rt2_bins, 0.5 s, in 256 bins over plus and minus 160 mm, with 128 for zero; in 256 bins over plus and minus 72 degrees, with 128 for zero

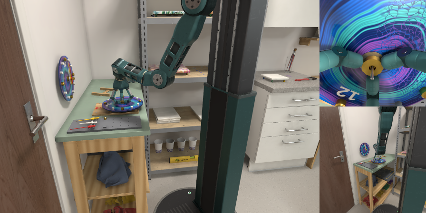R 277 -424 896, 0 0 -100, 25 97 0, 27, tips 0 -23 136, 18 11 135, -18 10 137. Base. Camera 582 684 1330, -41 -83 -38, -89 45 0

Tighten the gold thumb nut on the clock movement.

0 128 128 129 128 128 174 210 128 128 129 128 128 128 128 128 128 128 128 128
